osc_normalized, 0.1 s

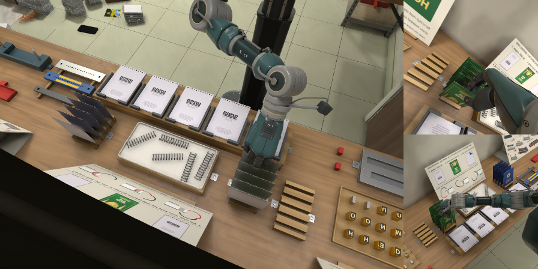R 588 124 156, -4 0 -100, 100 0 -4, 10, tips 15 34 125, 23 59 125, 6 59 125, -10 40 66, -21 39 60. Base. Camera 935 83 817, -46 -18 -87, -38 93 1

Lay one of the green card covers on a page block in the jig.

[0.000, 0.000, 0.000, 0.000, 0.000, 0.000, 0.86, -0.001, 0.027, 0.000, 0.000, -0.014, -0.002, 0.000, -0.014, -0.002, 0.000, 0.000, 0.000, 0.000, 0.000, 0.000, 0.000, 0.000, 0.000]
